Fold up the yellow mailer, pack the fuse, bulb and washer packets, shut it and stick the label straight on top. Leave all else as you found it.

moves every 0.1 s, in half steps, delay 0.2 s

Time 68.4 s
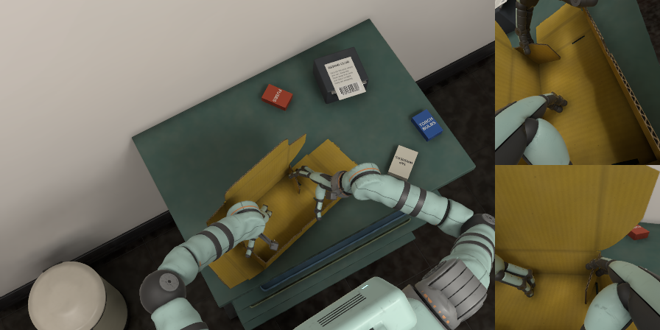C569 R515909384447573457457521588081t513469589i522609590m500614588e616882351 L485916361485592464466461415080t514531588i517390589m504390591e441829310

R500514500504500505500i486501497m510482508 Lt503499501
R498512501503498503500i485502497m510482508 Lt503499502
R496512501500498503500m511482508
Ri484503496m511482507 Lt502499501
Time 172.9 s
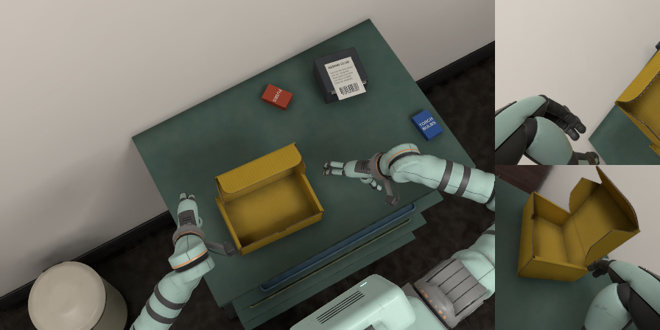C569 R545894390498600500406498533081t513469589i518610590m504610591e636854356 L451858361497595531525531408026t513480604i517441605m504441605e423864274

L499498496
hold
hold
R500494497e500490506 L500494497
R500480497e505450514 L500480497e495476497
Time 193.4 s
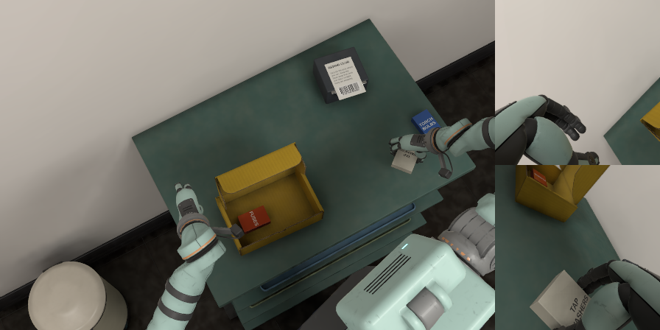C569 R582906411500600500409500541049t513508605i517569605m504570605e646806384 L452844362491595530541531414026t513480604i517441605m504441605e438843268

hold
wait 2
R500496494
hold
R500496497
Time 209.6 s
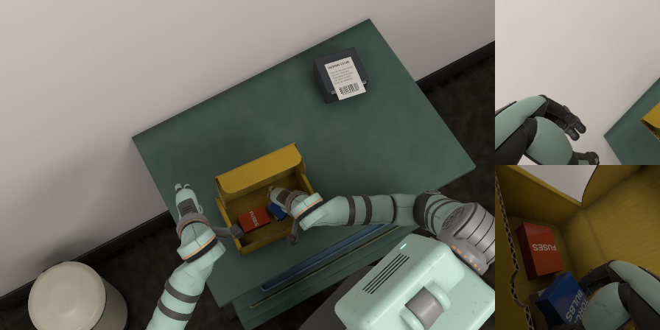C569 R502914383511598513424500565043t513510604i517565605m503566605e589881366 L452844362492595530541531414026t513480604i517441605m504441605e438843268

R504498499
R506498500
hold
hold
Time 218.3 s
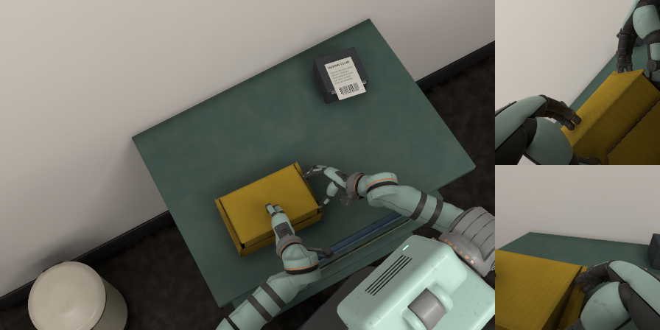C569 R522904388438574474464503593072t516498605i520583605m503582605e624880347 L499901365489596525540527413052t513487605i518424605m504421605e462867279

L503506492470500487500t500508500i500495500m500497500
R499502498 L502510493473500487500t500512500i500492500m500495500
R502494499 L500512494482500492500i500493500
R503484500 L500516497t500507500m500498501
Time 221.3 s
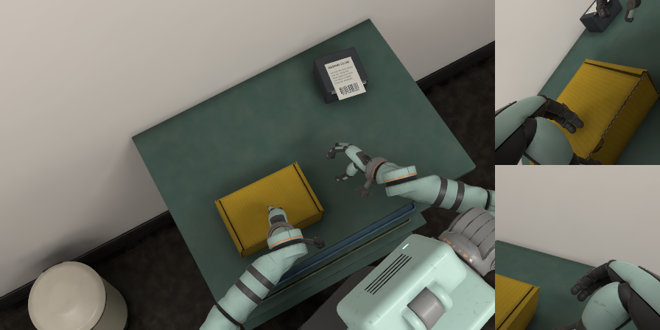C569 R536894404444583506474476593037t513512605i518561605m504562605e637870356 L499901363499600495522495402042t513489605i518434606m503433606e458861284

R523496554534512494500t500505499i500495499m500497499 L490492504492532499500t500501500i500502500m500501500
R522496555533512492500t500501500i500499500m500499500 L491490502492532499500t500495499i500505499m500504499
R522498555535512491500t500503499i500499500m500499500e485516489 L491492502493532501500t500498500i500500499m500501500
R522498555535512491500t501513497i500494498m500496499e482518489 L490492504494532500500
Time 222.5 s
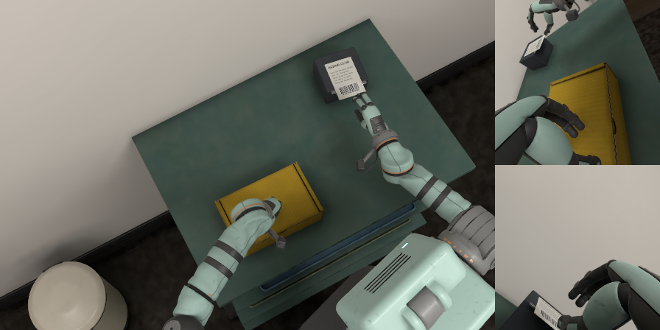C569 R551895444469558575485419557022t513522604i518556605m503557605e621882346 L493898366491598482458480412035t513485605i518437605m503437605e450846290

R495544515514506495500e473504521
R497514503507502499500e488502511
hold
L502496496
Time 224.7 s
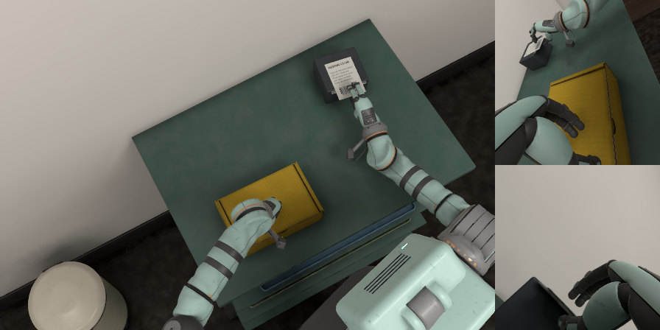C569 R549904456473550582485413548021t513523604i518556605m504556605e612882356 L493898366491598482458480411035t513485605i518437605m503437605e450846290

R500492497t500503500i500496500m500495500
R500492497i500496500m500495500
R500492497t500503500i500495500m500495500
Rt500503500i500495500m500495500
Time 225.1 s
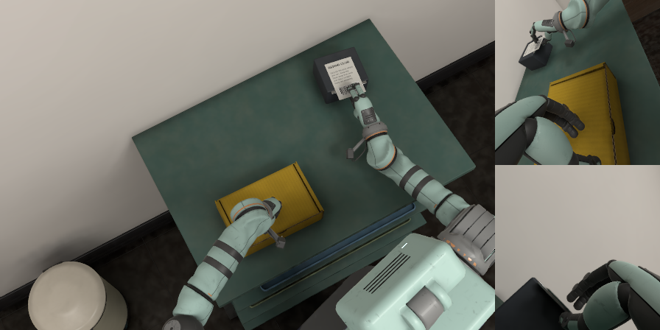C569 R549903456473550582485413548010t513527604i518550605m504549605e612882356 L493898366491598481458479412035t513485605i518437605m503437605e450846290

Ri500495500m500495500
Rt500503501i500495500m500495500
R500492497t500503501i500496500 L496496498500502500500
R499476496t500504500m500499500 L476494500504510499500
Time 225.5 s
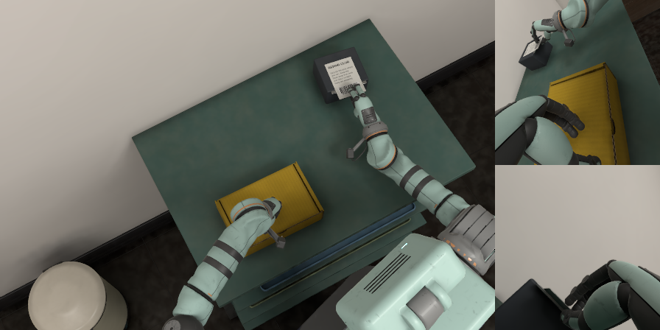C569 R549903456473550582485413548003t513530604i518545605m504544605e612882355 L493898366491598481458479412035t513485605i518437605m503437605e450846290

R500458494t501512495i499492496m500496497 L453492501509518495500
R502440487t503523489i498485492m500492495 L440492502509520492500
R503424479t504530482i498479487m501489493 L440492502508520493500
R498412473t504529483i498480488 L443490502509520495500
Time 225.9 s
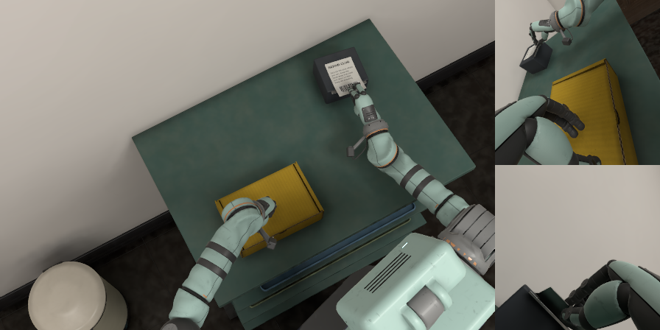C569 R549897456473550582485414548000t513533604i518541605m504542605e613883352 L486897367492599486449484415035t513485605i518437605m503437605e447846286

R488416462i497480489m502489494e515498490 L443490505510522494500
R469444443502498499500 L443492505510522494500
R450476424502496499500i498479488 L443492505509520495500
R442490418501494502500 L442492503509520495500
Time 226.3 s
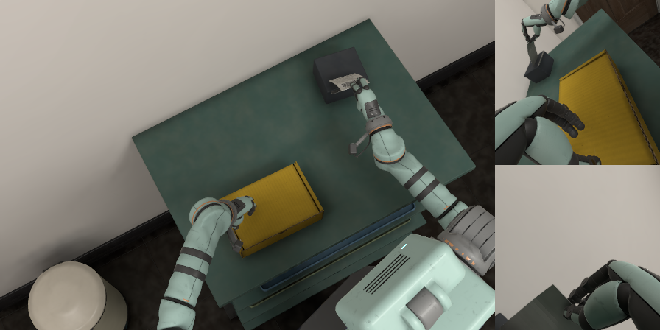C569 R547880448473550582485414548000t513534603i518541605m502541604e615884348 L473895368496600493436492424035t513485605i518437605m503437605e445846283

R439494415501494502500e475514459 L446492502509520495500
R439496415500494500500e474512461 L469494501505512496500
R439496418500494500500e478508472 L492496499502504499500
R440496419e489502494
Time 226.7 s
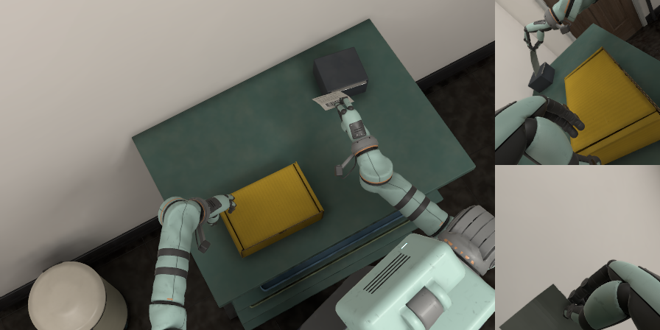C569 R534878430470550581483413547000t513534603i517541605m503541605e609887338 L462894370500600500425500434035t513485605i518437605m503437605e445845284

R442498418500496500500e490500504
R442498418500494500500e486502505
R441498417500494500500e480504507
R439498418500494500500e475504517
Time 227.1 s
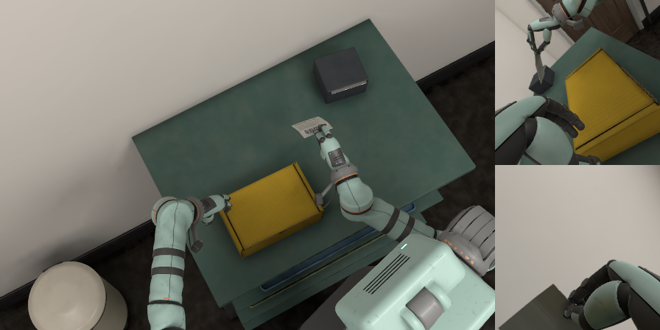C569 R520878412468550580481413547000t513534603i517541605m503541605e606887337 L461894370500600500425500434035t513485605i518437605m503437605e445845284

R440496419500494500500e469502525
R442496418500494500500e463500527
R442498418500494500500e454502511 L502496499
R442498418500494500500e447504485
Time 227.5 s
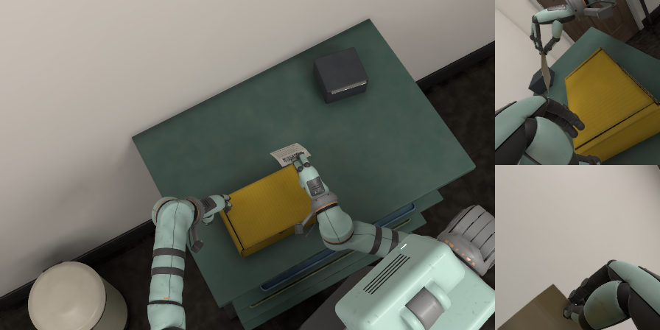C569 R505878392465550579479413545000t513534603i517541605m503541605e599888341 L461894370500600500425500434035t513485605i518437605m503437605e445845284

R446496423e448504471
R466496452500496500500
R488496484
hold
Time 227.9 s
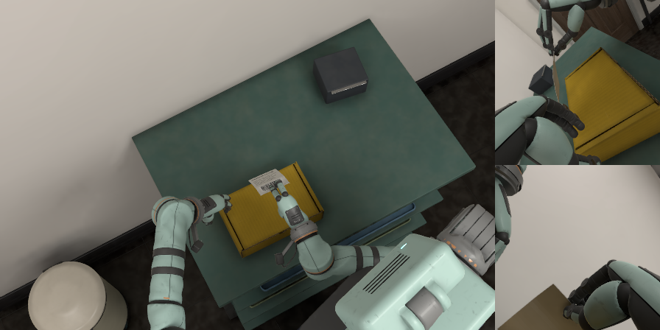C569 R494878378463550578478413545000t513534603i517541605m503541605e590889337 L461894370500600500425500434035t513485605i518437605m503437605e445845284

R504498502
hold
hold
R503498500
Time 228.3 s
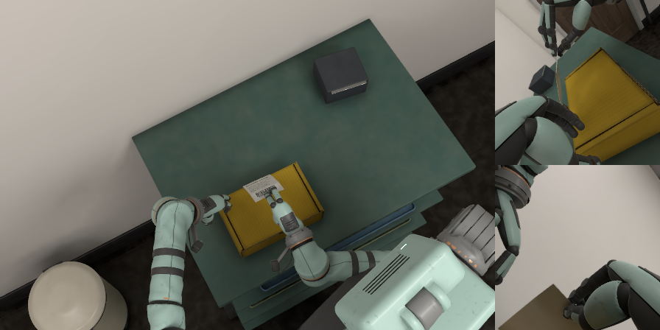C569 R494878377462550578478413544000t513534603i517541605m503541605e590889337 L461894370500600500425500434035t513485605i518437605m503437605e445845284

R503500500
Rt503528484m502489493
hold
hold
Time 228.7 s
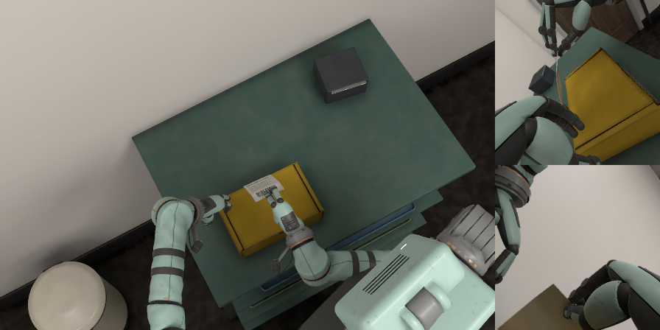C569 R494878377462550578478413544000t513534603i517541605m503541605e590889337 L461894370500600500425500434035t513485605i518437605m503437605e445845284

R505520496503500503500
R506544492505500503500
R509546486504500502500
R511540480
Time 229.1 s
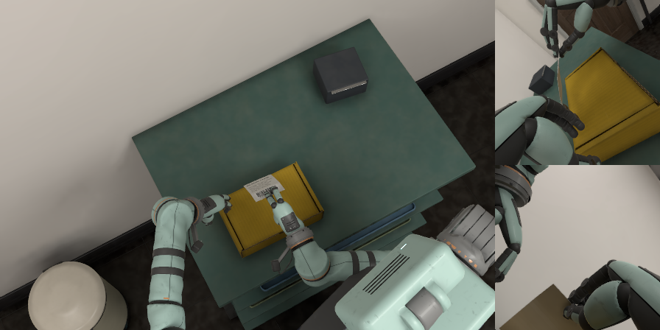C569 R494882377461548579479412543000t513534603i517541605m502541604e591889337 L461894370500600500425500434035t513485605i518437605m503437605e445845284

R513538478
R513538478
R511536480496500498500
R510532481493500498500
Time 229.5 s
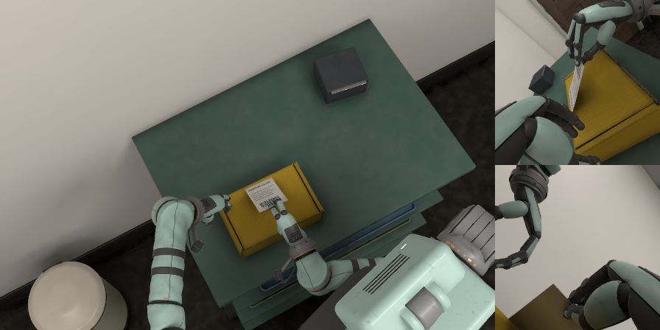C569 R496891373461547579479412542000t513534603i517541605m502541604e593889334 L461894370500600500425500434035t513485605i518437605m503437605e445845284

R508526485496500498500
R506520489
R503510495
hold
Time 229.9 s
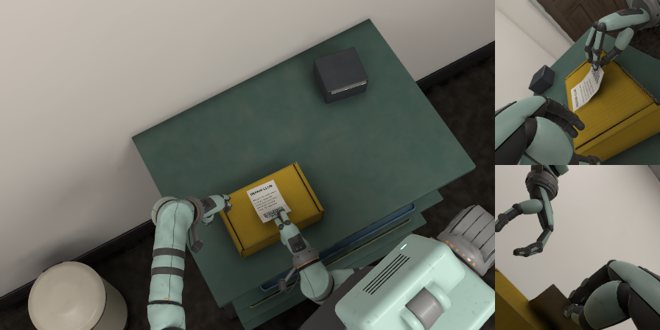C569 R498899369462550578478413545000t513534603i517541605m502541604e594889331 L461894370500600500425500434035t513485605i518437605m503437605e445845284

hold
hold
Rt501515494i499489495m501494497 L538504522500504500500
Rt501500500i500499500m500499500 L573510548500508500500
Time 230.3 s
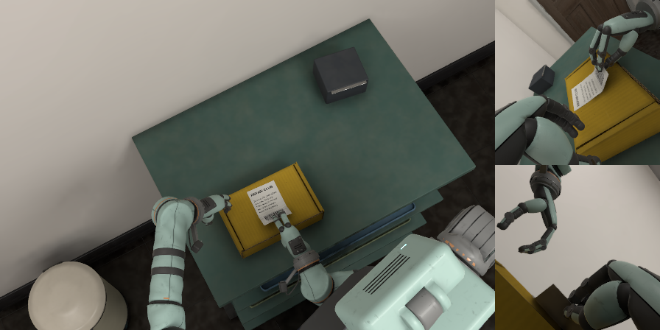C569 R498900369462550578478413545000t513534603i517541605m502541604e594889331 L461894370500600500425500434035t513485605i518437605m503437605e445845284

Rt500499500i500501500m500501500 L585510556500508503500
Rt500499500i500502500m500502500 L588510556501508502500
Rt500499499i500504500m500503499 L584520551501508502500
Rt500498500i500505500m500503500 L578526544
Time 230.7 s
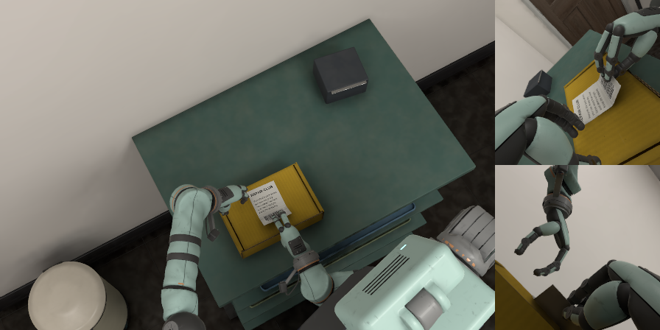C569 R498900369462550578478413545000t513532604i517542605m502542605e594889331 L476897379500600500421500438035t513485605i518437605m503437605e455846297

Rt500492500i500514499m500511500 L548528525
R503498497t500489501i500515500m500511501 L515526505
R505498488t500488500i500511499m501509501 L502514499502500499500
R512498477t499491500 L499512496
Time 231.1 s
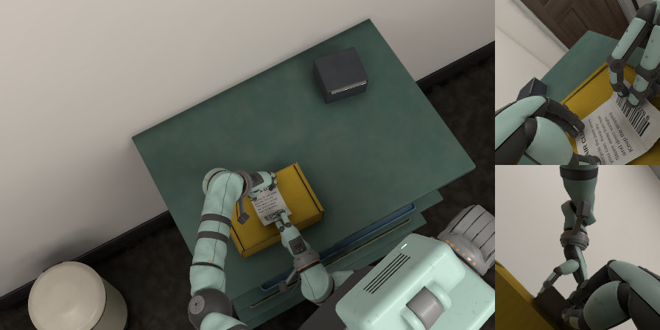C569 R498900369462550578478413545008t513527604i517547606m502549604e594889331 L489903387500600500420500441036t513486605i518437605m503438605e465848304

R518494460i500501500 Lm500498501
R525492449m501501500 Lt495498499
R520492462t498498500e515498484 Lt492497499
R510494481t498499500 Lt491497499
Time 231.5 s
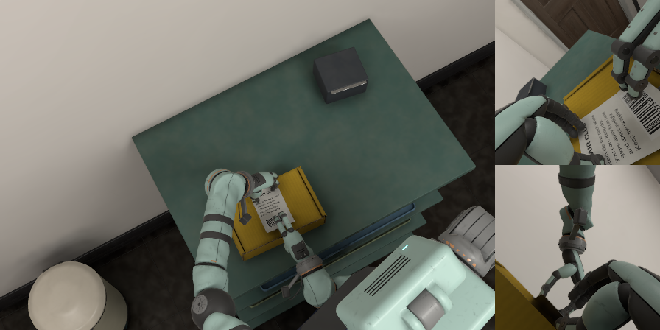C569 R501900363462549578478413544025t514518605i517556605m503555605e597889327 L490903387500600500419500441036t519486605i518437605m504437605e465848304

Rt498500500 Lt492498500
Rt498502499 Lt493498500
Rt500504500
Rt501506500 Lt495499501
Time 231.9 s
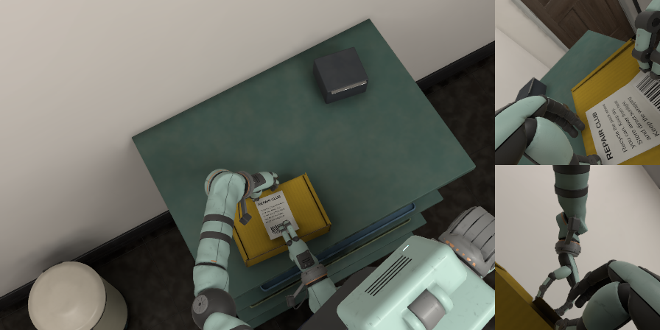C569 R502899360462550578478413544026t512517605i517556605m503556605e598888326 L490903387500600500419500441034t513484604i518437605m504436606e465848304

R497498503 Li500500501
Lt496500501
Lt498500500
hold
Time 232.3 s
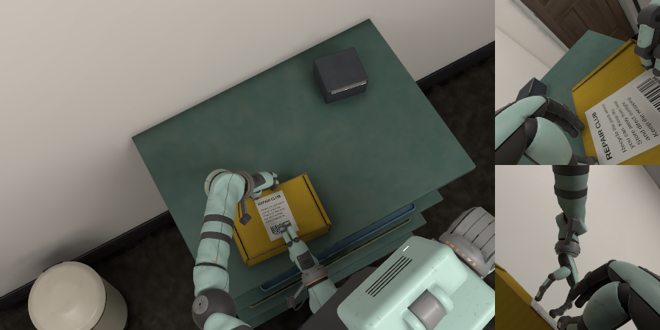C569 R502899360462550578478413545020t512523604i517556605m503556605e598888326 L490903387500600500420500441034t511483605i518437605m504436606e465848304

Lt499501500
Lt499501500
R518488505 L496504498i499499500
R550466512 L496488498t500501500
R575456517 L504478486498504501500i499499500
R587458520 L522480465500510500500t502501500i501500500
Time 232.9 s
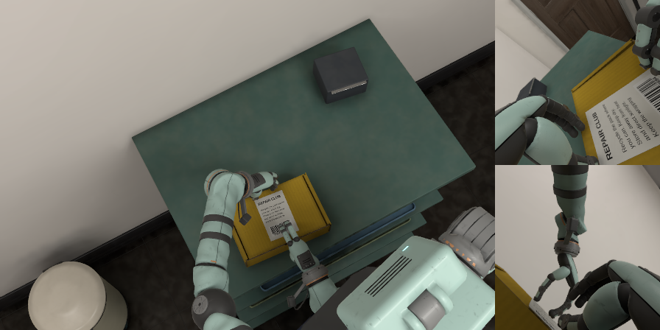C569 R505897360462550578478413545020t513523604i517556605m503556605e603888327 L490903387500600500419500441034t511484605i517437606m504436606e464848304

R589464523 L527492458500510500500i501500500
R589466523 L518502471500504500500
R568474520e564474519 L507512486t501500500
R530488511e526488512 L502522496
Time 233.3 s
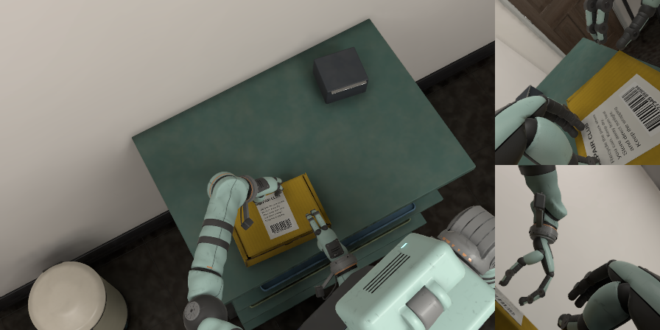C569 R524889365461550577478414545020t513524604i517556605m503556605e623883330 L493900381500600500416500445036t512485605i518437606m504436606e460849299

Re504500502 L500522500
L499512498
L497504497t500499500
L497492497
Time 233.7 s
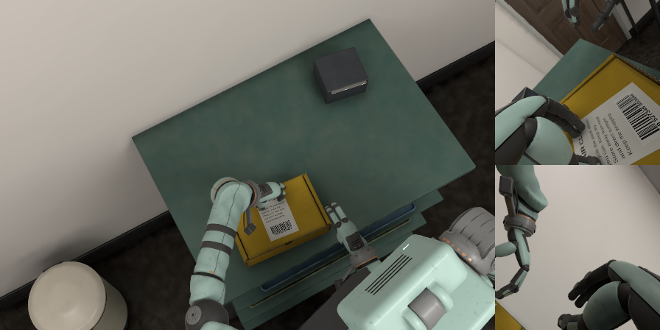C569 R530887367461550578478413545020t513524604i517556605m503556605e627881331 L494903380500600500416500445035t512485605i518437605m504438605e461851299

L507486481
R502496499 L522486449
L524500442
L514518467
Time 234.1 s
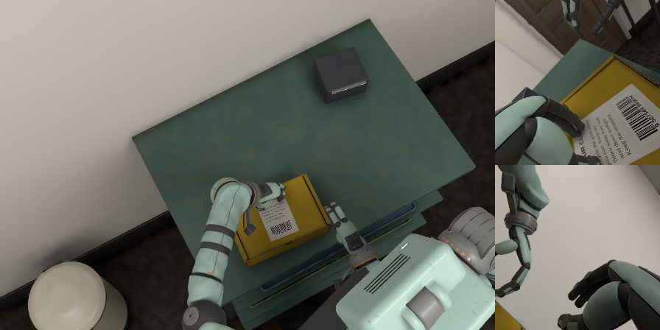C569 R530887368462550578478413545020t513524604i517556605m503556605e627881331 L496901376500600500416500445035t513485605i518437606m504436606e457852295

L502520490m500501500
L500512500
L499504498
L499490498
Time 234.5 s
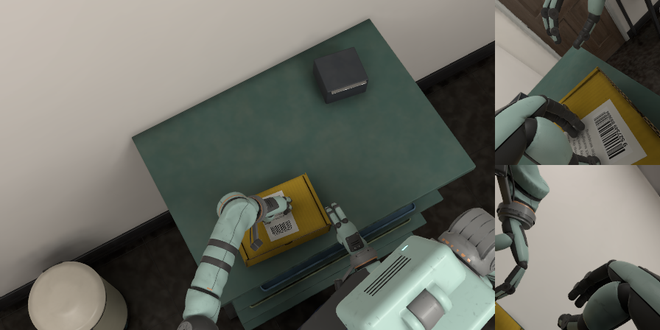C569 R530887367462550578478413545020t513524604i517556605m503556605e627881331 L498903372500600500416500445035t513485605i518437605m503437605e457854292

L507484481e484490490
L522486449
L524500442
L512518468
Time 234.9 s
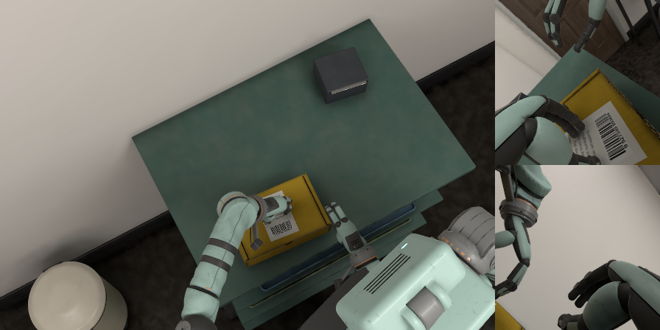C569 R530887368462550578478413545020t513524604i517556605m503556605e627881331 L499902369500600500416500445035t513485605i518437606m504437606e453853288

L503522492
L500512500
hold
Lm500498501
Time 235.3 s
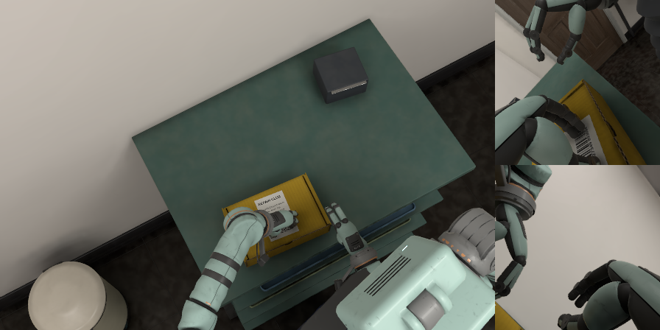C569 R530887367462550578478413545020t513524604i517556605m503556605e627881331 L501904363500600500417500445035t512485605i518437605m503438605e453855285

hold
hold
Rt500494500i500506500m500506500 L497496500t500505500i500493500m500491501
Rt500488500i500511500m500512500 L493478498t500512500i500485500m500484501
Rt500483500i500516500m500516500 L472450490t500517499i500482499m500478499
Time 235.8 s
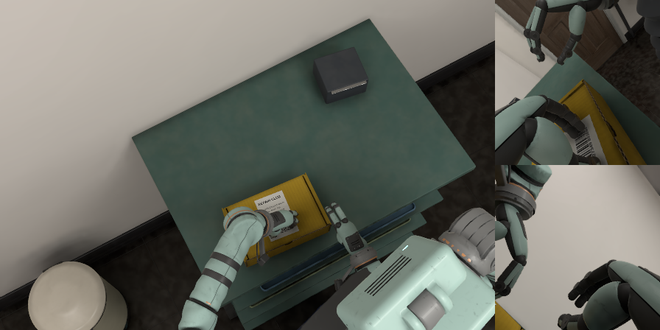C569 R530887367462550578478413545025t513521604i517558605m503558605e627881331 L501903363500600500416500445040t513487605i518434606m503433606e452855285

Rt500483500i500516500m500516500 L448432477t500514500i500488500m500487499
L426448464t500508500m500495500
L412470457500502500500m500501500
L404480457
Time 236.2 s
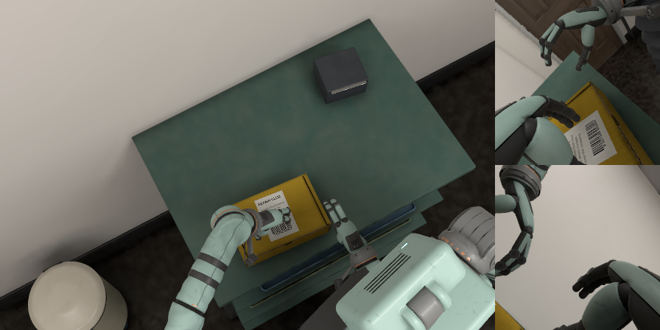C569 R530887368462550578478413545058t512504605i517575605m503575605e627881331 L490893358500600500416500445071t512502605i518419605m503418605e444848280

L401484456
L404484457
L412484460
L448488474
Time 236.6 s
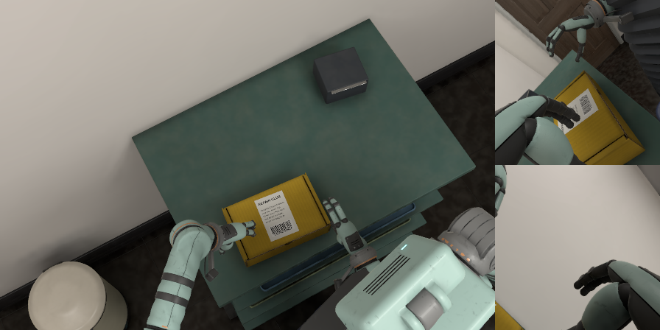C569 R530887367462550578478413545062t512502605i517576605m503576605e627881331 L466889348500600500416500446071t512503605i518419606m503419605e437843267

L484494490
hold
hold
R502498499
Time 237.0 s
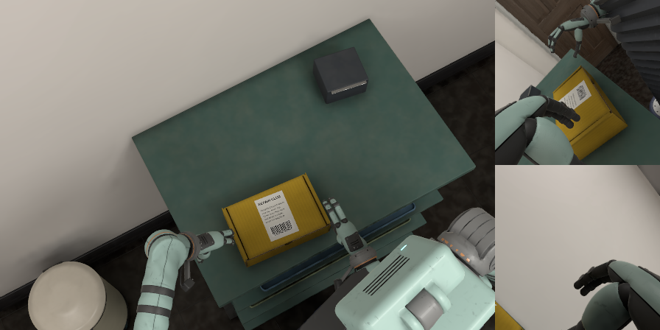C569 R530887367462550578478413545062t512502605i517576605m503576605e627881331 L461888346500600500416500446071t512503605i518419606m503419605e436841263

hold
R502496496 L504498499
hold
R503498497 L503498500
hold
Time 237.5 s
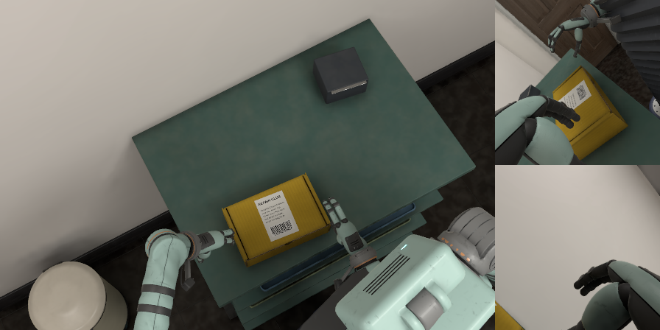C569 R530887367462550578478413545062t512502605i517576605m503576605e627881331 L462888346500600500416500446071t512503605i518419606m503419605e436841264

hold
hold
hold
hold
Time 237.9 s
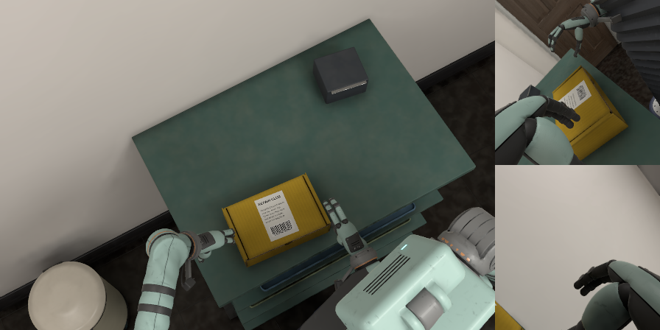C569 R530887367462550578478413545062t512502605i517576605m503576605e627881331 L462888346500600500416500446071t512503605i518419606m503419605e436841264

hold
hold
hold
hold
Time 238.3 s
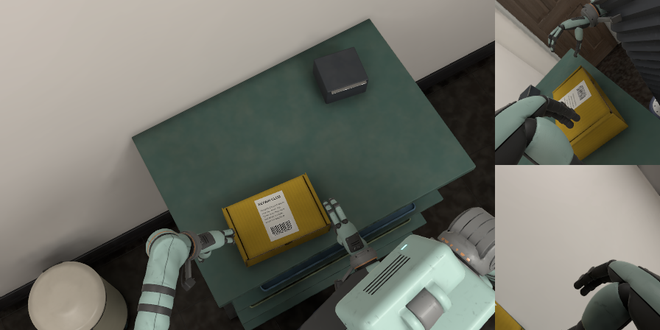C569 R530887367462550578478413545062t512502605i517576605m503576605e627881331 L462888346500600500416500446071t512503605i518419606m503419605e436841264

done
